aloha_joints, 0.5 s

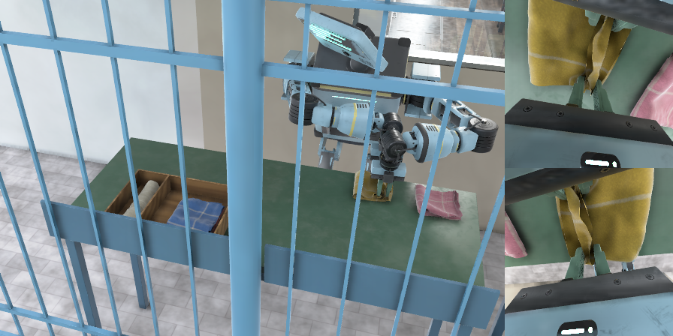R joints 128 -11 -95 89 93 -85 93, 386 147 29, 7 -1 -100, 13 -99 2, 19. L joints 122 39 -90 108 94 -90 -104, 481 159 28, -5 -3 -100, -12 99 -2, 18. Torso joints 339. Base. Camera 2028 120 1170, -79 -22 -58, -27 96 0
[2.137, 0.686, -1.571, 1.887, 1.638, -1.569, -1.819, 0.16, 2.239, -0.198, -1.653, 1.555, 1.618, -1.490, 1.619, 0.17, 0.339, 0.000, 0.000, 0.000]

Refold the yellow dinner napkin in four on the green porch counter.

[2.135, 0.708, -1.568, 1.896, 1.637, -1.572, -1.832, 0.25, 2.235, -0.223, -1.651, 1.525, 1.618, -1.493, 1.614, 0.25, 0.339, 0.000, 0.000, 0.000]
